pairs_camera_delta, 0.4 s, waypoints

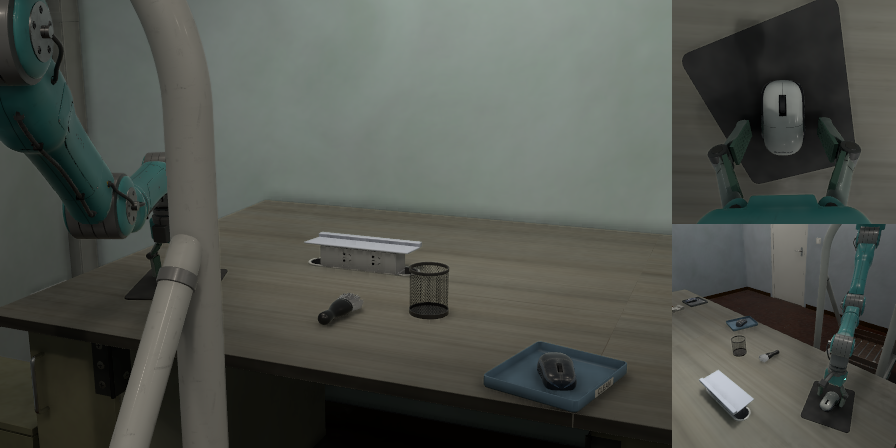R -340 108 1958, 6 94 34, 94 6 -34, 83. Camera 588, -2 -97 -24

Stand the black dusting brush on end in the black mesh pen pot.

position x=+16 y=-33 z=-22 rotation rx=+0.3 ry=+0.3 rz=-0.2
